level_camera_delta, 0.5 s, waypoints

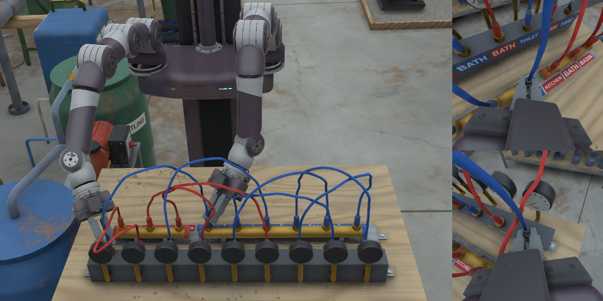R -350 991 1055, 36 69 -63, -87 0 -49, 13. L -96 1017 1163, -50 70 -51, -71 0 70, 11. Base. Camera 1084, -3 57 82, 100 5 0

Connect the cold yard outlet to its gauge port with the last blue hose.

R500497499500498499518 L499500499499500500520 B500500500
